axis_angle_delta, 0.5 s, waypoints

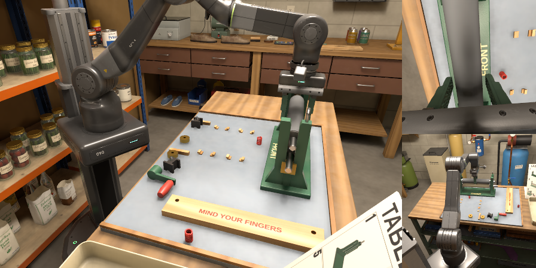R 650 332 146, 0 0 -100, -85 -52 0, 55. Base. Camera 1025 -315 468, -68 56 -47, 64 77 -1

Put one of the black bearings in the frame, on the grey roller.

position: -1.7 -2.9 5.0; rotation: -0.01 0.01 -1.00 10.2
base: 0.0 0.0 0.0
